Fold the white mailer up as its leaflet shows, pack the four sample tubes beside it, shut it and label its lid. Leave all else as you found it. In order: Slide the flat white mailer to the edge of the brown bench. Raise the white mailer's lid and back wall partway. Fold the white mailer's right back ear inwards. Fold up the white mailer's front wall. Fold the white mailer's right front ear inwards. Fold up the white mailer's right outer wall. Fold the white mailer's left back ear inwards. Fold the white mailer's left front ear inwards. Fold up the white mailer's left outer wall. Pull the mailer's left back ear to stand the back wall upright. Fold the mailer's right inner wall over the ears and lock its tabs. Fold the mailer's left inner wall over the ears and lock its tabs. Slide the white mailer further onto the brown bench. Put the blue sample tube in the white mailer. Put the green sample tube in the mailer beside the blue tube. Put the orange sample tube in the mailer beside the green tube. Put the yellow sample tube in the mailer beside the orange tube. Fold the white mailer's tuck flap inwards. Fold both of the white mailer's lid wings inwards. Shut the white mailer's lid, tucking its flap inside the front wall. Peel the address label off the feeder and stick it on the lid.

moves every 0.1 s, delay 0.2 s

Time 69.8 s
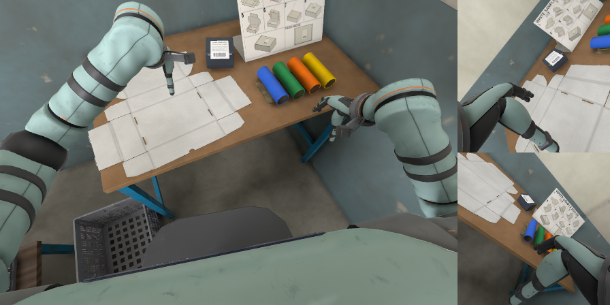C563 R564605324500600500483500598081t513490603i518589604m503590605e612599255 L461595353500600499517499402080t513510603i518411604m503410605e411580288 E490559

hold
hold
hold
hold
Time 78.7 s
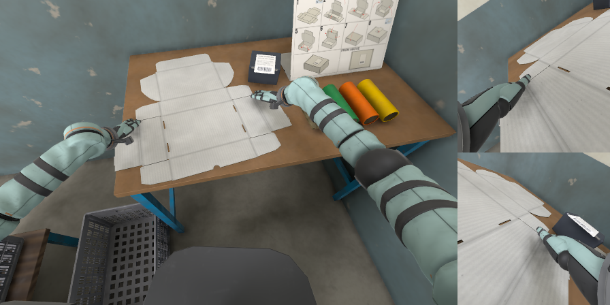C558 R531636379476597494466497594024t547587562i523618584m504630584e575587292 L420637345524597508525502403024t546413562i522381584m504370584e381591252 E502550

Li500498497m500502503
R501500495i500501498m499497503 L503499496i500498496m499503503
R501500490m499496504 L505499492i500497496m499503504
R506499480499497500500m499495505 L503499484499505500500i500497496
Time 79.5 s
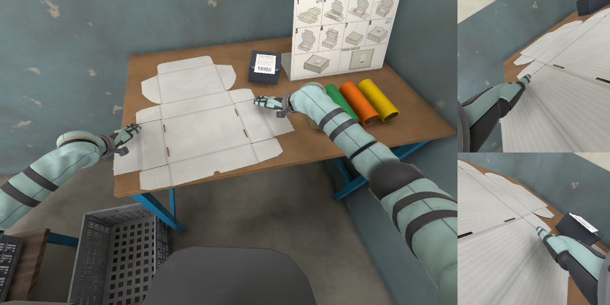C558 R535636367476597493458497591025t547587562i523619584m504631583e587592283 L420637335524597505510503401025t546413562i522380583m504369583e375586244 E502550

R518500464498489500500m499495506 L493499472499519500500i500499498m499505506
R518500464498490500500i500501499 L494500472499518500500i500500499m499506506
R518500464498490500500i500500499m499494507 L494500473498518500500i501498497m500506506
R518500464499489500500m499494506 L494500474498519500500m500506507
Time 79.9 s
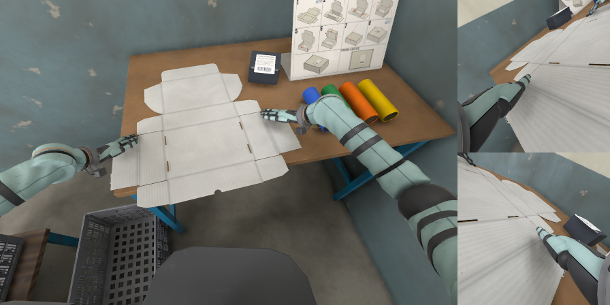C558 R543636352478597489445497583025t547587562i522619583m504631584e599594273 L417637323525597499482503402024t546413562i522381584m503370584e368573238 E502550

R518500465499489499500i500501498 L494500475498518500500m500506507
R513500475498492499500m499494506 L496500482499513500500i500497496
R506500488m499494507
L500500497i500498497
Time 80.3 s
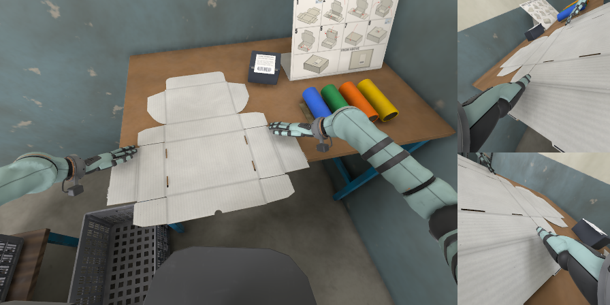C558 R550636339480597486434497575025t547587562i522620582m503630584e608594264 L414636314524597493459504409024t546413562i523381584m503370585e365562237 E502550

Li500500499
Rm500493507
R502498500501498497500m500494507 L498499500501503502500i500500499m500507507
R504496502505495494500 L493499503505506505500i500497496
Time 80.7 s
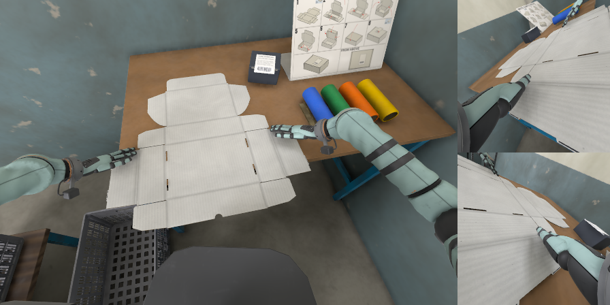C558 R550636338480597486433497574025t547587562i522620581m503630585e608593264 L414636313524597493458504409024t546413562i522382585m503370585e365562237 E502550

R505494503507493493500m500494506 L491498505508508507500
R505492504507493493500 L491497505509508507500
R505491504508494492500 L490497506510508507500m499503503
R505491503508493492500m500502498 L490497507510508507500m500499499
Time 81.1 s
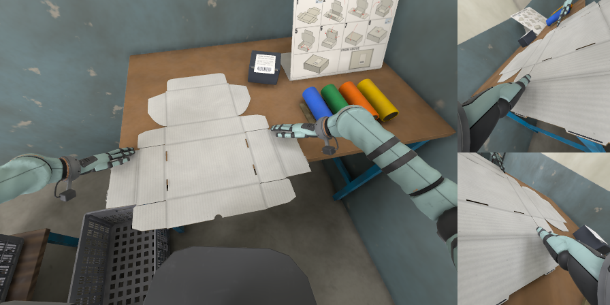C558 R552634340489599494427496568022t547587562i522620581m503624591e609592264 L411636316515599502448510415021t546413562i522382584m504376590e365562236 E502550

R499493489506493495500m500505495 L491498517509507504500m500496496
R490496469503492499500m500505495e507505483 L492501532507506499500m500495495
R484498458501492501500m500503496 L493502541507505495500m500496496
R483499457500492501500 L494503543507505495500
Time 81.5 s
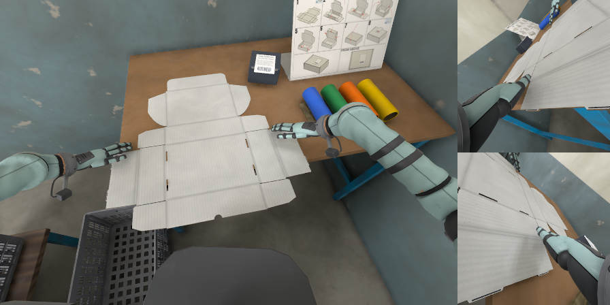C558 R551632335497600502419496559024t547587562i522620581m503627588e612592261 L406636325512598514439518423022t546413562i522381584m504373588e367570237 E502550

R483499456499491501500 L494504542507505495500
R483499456499491501500 L494504543507505495500
R483499455499492501500 L495506543506507495500
R483499455499492500500e503504483 L496509542505509496500
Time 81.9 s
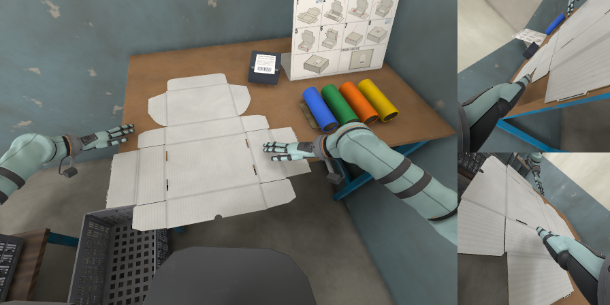C558 R544632316496600502412496548024t547587562i522620581m503628586e615593252 L404639344522595522435531431024t546413562i522381584m504372586e377586250 E502550

R483498456500491501500e501506483 L499506529504507498500i500500499
R483498456500491501500 L501501511
R483499455499492501500
R482498455499492501500 Li500500499
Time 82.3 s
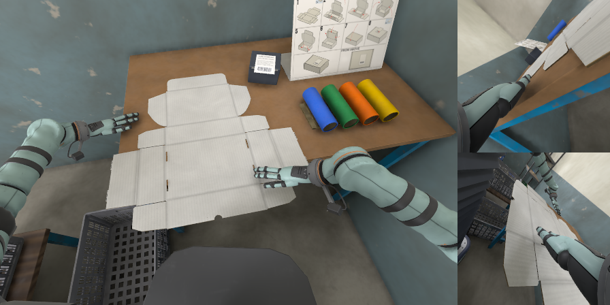C558 R536632297496600502407495537024t547587562i522620581m503628586e617594244 L403642356529593524430538440023t546413562i522383585m504371586e387591265 E502550

R488498469499494501500 Li501497496
R496499488
hold
R500499500500500500500
